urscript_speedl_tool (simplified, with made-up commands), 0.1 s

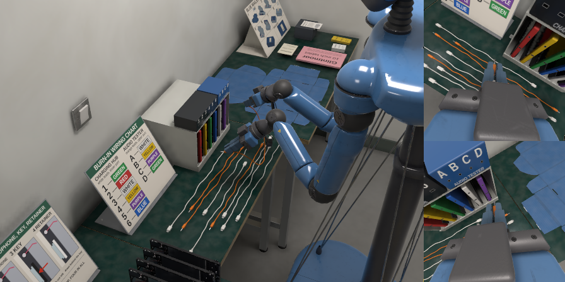R 147 1193 1781, -53 65 55, 72 1 69, 8. L 57 1233 1521, -77 64 1, 2 0 100, 8. Base. Camera 1395, 0 62 79, 100 1 0

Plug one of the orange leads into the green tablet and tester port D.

right: speedl(in_tool([0.061, 0.052, -0.058, 0.51, -0.01, -0.43]), a=5)
right: rq_move(255)
left: speedl(in_tool([-0.025, 0.214, -0.046, -0.54, -0.01, 0.47]), a=5)
left: rq_move(255)
set_base([0.000, 0.000, 0.00])
